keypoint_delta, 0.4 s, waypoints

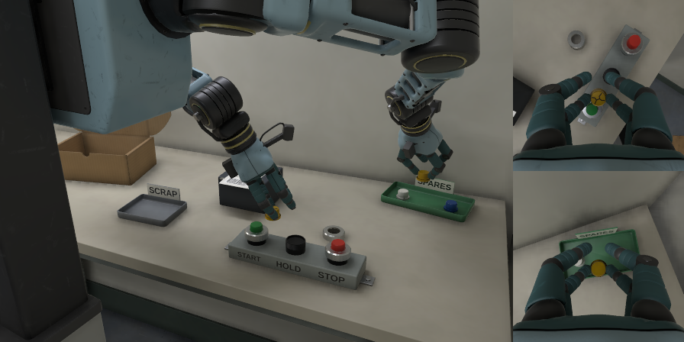R 373 395 946, 40 82 40, 71 0 -70, 16, tips 19 -16 131, 19 17 131, -19 18 131, -19 -18 131. L 34 383 750, 48 88 4, 10 0 -100, 17, tips 19 17 131, 19 -17 131, -19 -18 131, -19 18 131. Base. Camera 1277, -1 39 92, 100 2 0

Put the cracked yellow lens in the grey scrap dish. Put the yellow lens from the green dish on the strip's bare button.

R405480446510500494510500482t500500500i500501500m500491497r500509497 L409500534499500558465500546t500500501i500500500m500507498r500491497 B500500500
